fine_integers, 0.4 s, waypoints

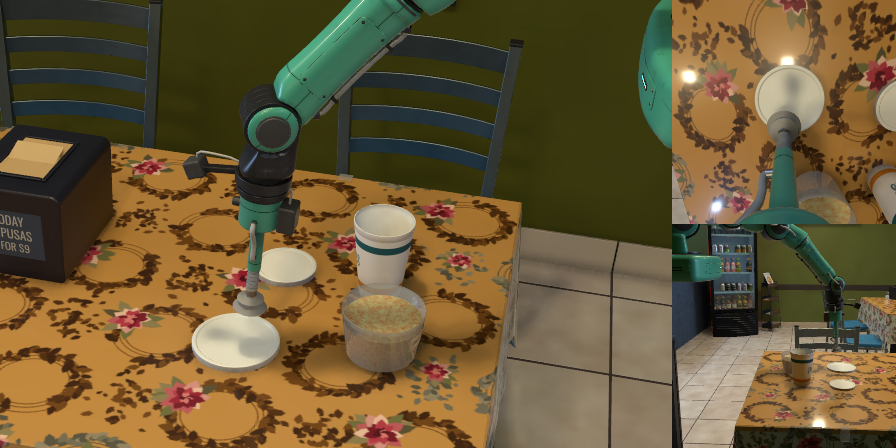R 599 218 74, 8 3 -100, 1 -100 -3, 40. Camera 276 1352 949, 16 -83 -53, -98 -21 4
59854,21843,7390,-31079,-141,-1222,4000

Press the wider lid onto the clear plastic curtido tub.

61538,21249,5794,-30935,-139,-1640,4000
